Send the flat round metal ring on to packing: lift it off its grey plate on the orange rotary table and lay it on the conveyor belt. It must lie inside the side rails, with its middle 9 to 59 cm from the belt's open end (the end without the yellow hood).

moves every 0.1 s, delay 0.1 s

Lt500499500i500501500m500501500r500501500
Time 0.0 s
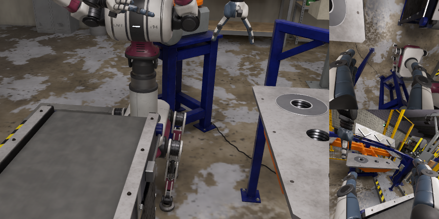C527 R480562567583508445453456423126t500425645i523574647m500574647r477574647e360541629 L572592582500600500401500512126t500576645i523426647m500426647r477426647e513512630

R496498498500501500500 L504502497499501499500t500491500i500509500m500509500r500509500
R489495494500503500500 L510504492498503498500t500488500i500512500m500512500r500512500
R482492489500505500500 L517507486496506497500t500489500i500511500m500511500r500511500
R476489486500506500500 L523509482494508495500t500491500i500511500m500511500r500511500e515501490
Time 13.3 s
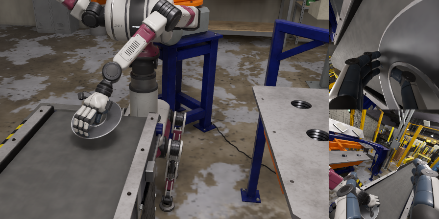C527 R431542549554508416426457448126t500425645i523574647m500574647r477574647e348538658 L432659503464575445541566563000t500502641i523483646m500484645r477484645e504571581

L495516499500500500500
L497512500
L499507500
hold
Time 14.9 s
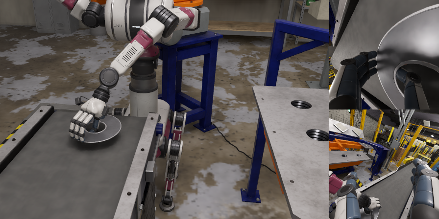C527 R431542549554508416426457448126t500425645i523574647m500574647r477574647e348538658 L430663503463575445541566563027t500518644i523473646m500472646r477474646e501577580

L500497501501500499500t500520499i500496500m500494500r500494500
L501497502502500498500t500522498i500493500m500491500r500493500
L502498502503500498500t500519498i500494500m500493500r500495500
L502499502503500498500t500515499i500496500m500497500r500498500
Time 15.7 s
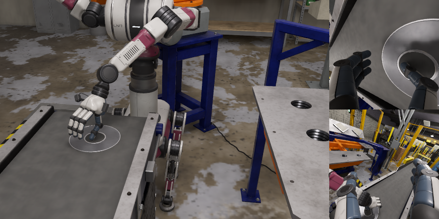C527 R431542549554508416426457448126t500425645i523574647m500574647r477574647e347538658 L431660504467580450544560567069t500548642i523461646m500461646r477461646e504577579

L502501503503500497500t500508501i500496500m500497500r500496500
L503496504t500506502
L503489504500500501500t500505502e502484503
L504480506498500502500t500500502m500499500e504473505
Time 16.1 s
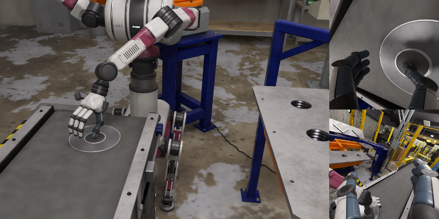C527 R431542549554508416426457448126t500425645i523574647m500574647r477574647e348538658 L432659506469583453546556569078t500554644i523458646m500458646r477458646e505577579

L505474509497500502500t500492501
L508469512497500502500t500490500
L509464513496500502500
L510464514496500502500t500495500
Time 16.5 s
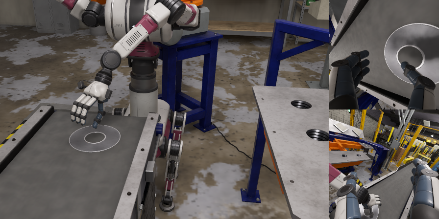C527 R431542549554508416426457448126t500425645i523574647m500574647r477574647e347538658 L435648510466579449544561566073t500548645i523457646m500458646r477457646e507563582

L509468515497500502500e503461519
L507475512498500502500
L506481509498500502500
L503490505
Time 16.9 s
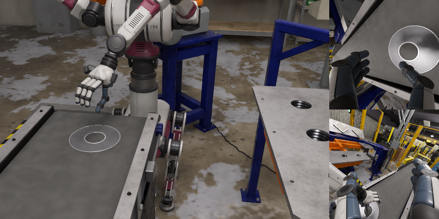C527 R431542549554508416426457448126t500425645i523574647m500574647r477574647e347538658 L439634515464575445541566563070t500545645i523457646m500458646r477457646e508545591

hold
hold
L500500500
hold
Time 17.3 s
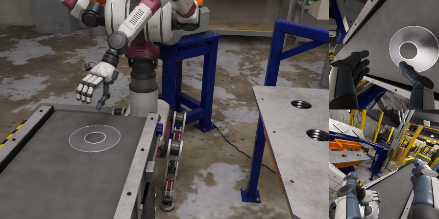C527 R431542549554508416426457448126t500425645i523574647m500574647r477574647e347538658 L439634516463575445541566563070t500545645i523457646m500458646r477457646e509544591

hold
hold
hold
hold
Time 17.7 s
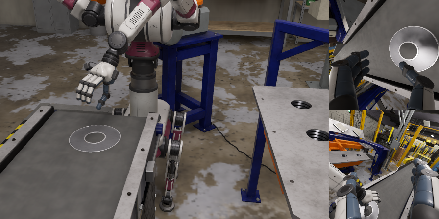C527 R431542549554508416426457448126t500425645i523574647m500574647r477574647e347538658 L439633516463575445541566563070t500545645i523457646m500458646r477457646e509544591

hold
hold
hold
hold
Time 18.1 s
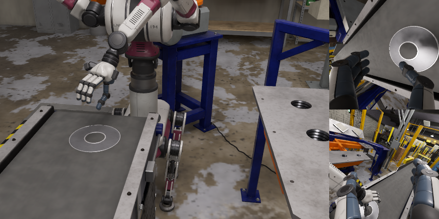C527 R431542549554508416426457448126t500425645i523574647m500574647r477574647e347538658 L439633516463575445541566563070t500545645i523457646m500458646r477457646e509544591

done
